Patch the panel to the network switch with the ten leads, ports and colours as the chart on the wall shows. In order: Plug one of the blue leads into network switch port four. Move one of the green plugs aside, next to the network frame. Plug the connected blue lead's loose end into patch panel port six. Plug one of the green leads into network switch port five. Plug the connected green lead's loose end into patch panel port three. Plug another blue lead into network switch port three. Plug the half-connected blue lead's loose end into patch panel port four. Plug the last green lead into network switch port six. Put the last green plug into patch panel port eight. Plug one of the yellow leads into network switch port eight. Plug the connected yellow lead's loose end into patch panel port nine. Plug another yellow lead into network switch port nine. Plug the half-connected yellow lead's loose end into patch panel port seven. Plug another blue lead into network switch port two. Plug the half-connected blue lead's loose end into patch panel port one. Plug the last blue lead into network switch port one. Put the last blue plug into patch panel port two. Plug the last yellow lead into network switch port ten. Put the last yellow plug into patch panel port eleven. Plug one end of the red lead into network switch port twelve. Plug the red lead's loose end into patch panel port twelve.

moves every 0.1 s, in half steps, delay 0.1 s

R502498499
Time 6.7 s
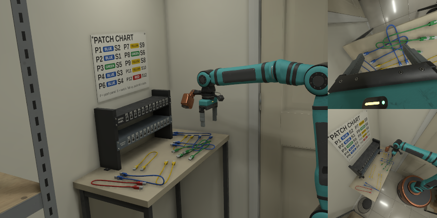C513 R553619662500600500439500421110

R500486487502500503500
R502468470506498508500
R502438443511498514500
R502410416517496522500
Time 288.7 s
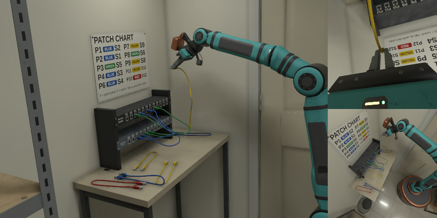C513 R511547687434563540448500415013

E388500
E414500
E448500
hold
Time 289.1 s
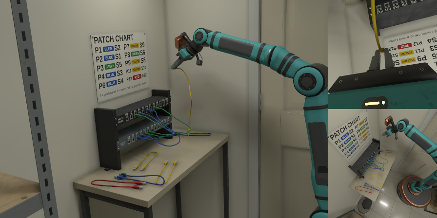C513 R511547687434563540448500415013

hold
hold
hold
hold
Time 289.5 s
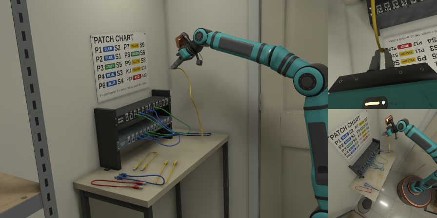C513 R511547687434563540448500415013

hold
hold
R502522496
R502550496502498501500
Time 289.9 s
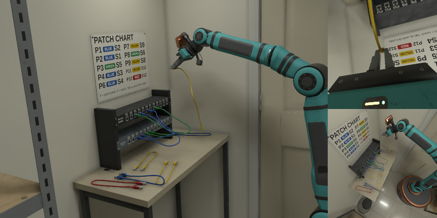C513 R511547687434563540448500415013

R500584491
R499606482
R498618464502498501500
R497624448
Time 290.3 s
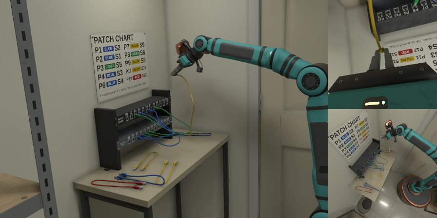C513 R511560686433562540449500414013

R495630441
R493636442
R490644454
R489650467
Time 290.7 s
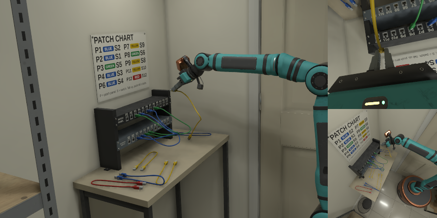C513 R509581678432562541449501414013

R486654476
R484654482
R474644471
R461626454
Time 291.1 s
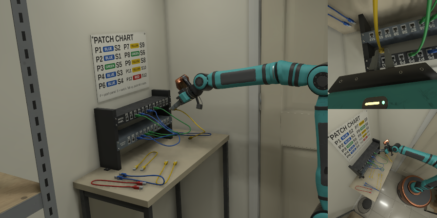C513 R507605674433562540449500414013

R445588427
R433554414
R430526421
R434510441
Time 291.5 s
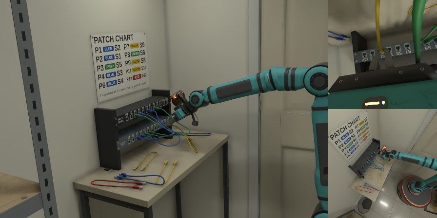C513 R498619664433562541449501414013

R454502465
R475498482
hold
hold
